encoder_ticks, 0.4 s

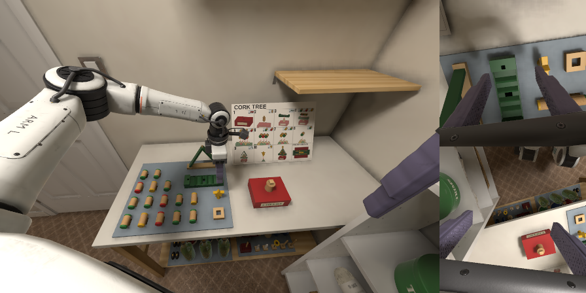R joints 136 51 -95 118 -50 102 -109, 310 -200 384, 0 0 -100, 0 100 0, 128. L joints 100 31 -116 88 -80 69 -12, 508 166 98, 0 -1 -100, -91 -42 0, 72. Torso joints 371. Base. Head 20 41. Camera 149 29 569, 71 26 -65, 35 -94 0
3592,2627,962,3394,1481,3212,803,128,3190,2396,728,3049,1141,2838,1917,72,371,0,0,2048,2279,2514

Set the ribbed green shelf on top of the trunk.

3592,2627,962,3394,1480,3213,802,128,3186,2492,691,3082,1117,2811,1856,72,371,0,0,2048,2279,2514
